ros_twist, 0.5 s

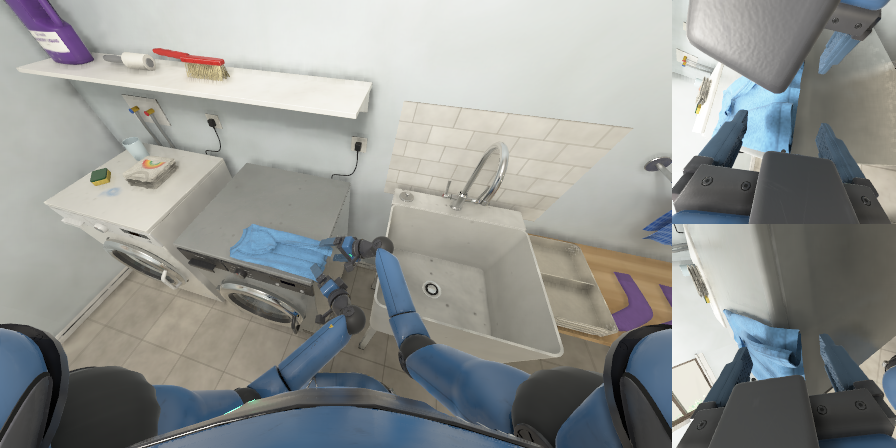R 579 24 7, 30 78 -55, -16 -52 -84, 86. L 475 50 7, 80 42 -42, -16 -52 -84, 87. Base. Camera 107 0 747, 63 0 -77, 0 -100 0

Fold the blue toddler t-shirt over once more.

right_twist: {linear: {x: 0.019, y: 0.057, z: -0.002}, angular: {x: 0.00, y: 0.00, z: 0.00}}
right_gripper: {position: 0.086}
left_twist: {linear: {x: 0.019, y: 0.059, z: -0.002}, angular: {x: 0.00, y: 0.00, z: 0.00}}
left_gripper: {position: 0.087}
cmd_vel: {linear: {x: 0.000, y: 0.000}, angular: {z: 0.000}}
